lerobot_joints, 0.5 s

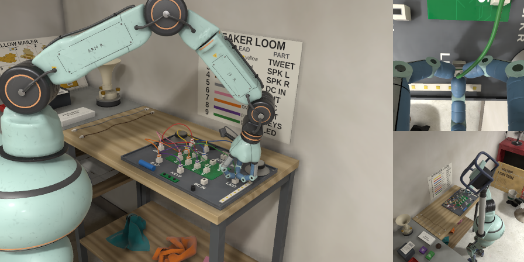R joints 42 53 83 20 52 -28, 418 -327 27, 1 27 -96, 88 -45 -12, 6, tips 0 -13 132, 13 7 132, -5 3 128. Torso joints 306. Base. Camera -412 -900 603, 69 61 -39, 67 -74 2
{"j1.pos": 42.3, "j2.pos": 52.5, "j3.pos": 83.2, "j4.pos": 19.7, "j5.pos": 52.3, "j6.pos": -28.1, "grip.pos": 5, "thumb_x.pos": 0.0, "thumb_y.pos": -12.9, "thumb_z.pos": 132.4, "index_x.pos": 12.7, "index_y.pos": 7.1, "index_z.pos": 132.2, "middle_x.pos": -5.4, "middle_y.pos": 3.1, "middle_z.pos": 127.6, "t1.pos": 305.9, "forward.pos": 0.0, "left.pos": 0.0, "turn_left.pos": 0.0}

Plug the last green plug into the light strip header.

{"j1.pos": 42.3, "j2.pos": 53.3, "j3.pos": 82.7, "j4.pos": 19.7, "j5.pos": 52.0, "j6.pos": -28.3, "grip.pos": 0, "thumb_x.pos": 0.0, "thumb_y.pos": -2.6, "thumb_z.pos": 125.5, "index_x.pos": -0.9, "index_y.pos": -3.3, "index_z.pos": 121.4, "middle_x.pos": -1.1, "middle_y.pos": 0.9, "middle_z.pos": 125.0, "t1.pos": 305.6, "forward.pos": 0.0, "left.pos": 0.1, "turn_left.pos": 0.0}
